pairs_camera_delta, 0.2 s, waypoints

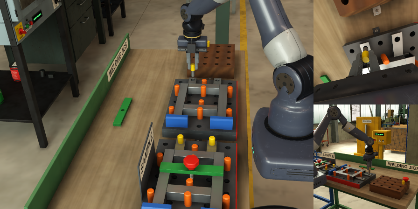R 144 -154 1575, 6 84 54, 98 4 -18, 18. Base. Camera 842, -6 -84 -54

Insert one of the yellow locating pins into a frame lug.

position x=-1 y=+6 z=+1 rotation rx=-0.3 ry=+0.0 rz=+0.1 grip=-8 | base forward=+0 left=+0 turn_left=+0.0
